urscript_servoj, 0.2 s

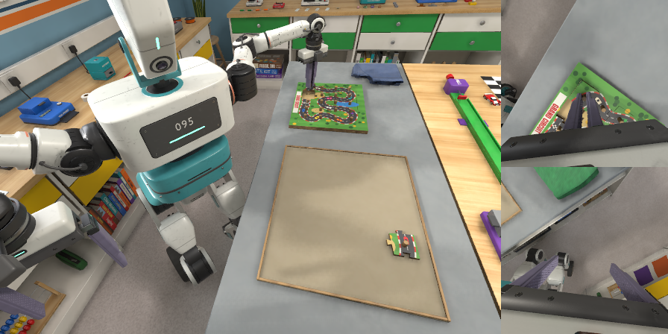R joints -7 126 27 116 130 -89 37, 341 -319 197, 0 0 -100, 0 -100 0, 128. L joints 95 147 -81 85 -95 101 112, -78 699 41, 0 0 -100, 10 99 0, 10. Torso joints 198. Base. Camera 670 -147 628, -60 37 -71, 59 80 -8
servoj([-0.1220, 2.2057, 0.4776, 2.0212, 2.2677, -1.5481, 0.6381]) # right
rq_move(0) # right
servoj([1.6511, 2.5597, -1.4204, 1.4862, -1.6576, 1.7564, 1.9514]) # left
rq_move(234) # left
set_torso([0.198])
set_base([0.000, 0.000, 0.0000])

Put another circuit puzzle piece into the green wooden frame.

servoj([-0.1231, 2.2013, 0.4740, 2.0289, 2.2632, -1.5419, 0.6416]) # right
servoj([1.6903, 2.5598, -1.4360, 1.4901, -1.6916, 1.7619, 1.9497]) # left
rq_move(255) # left
set_torso([0.199])
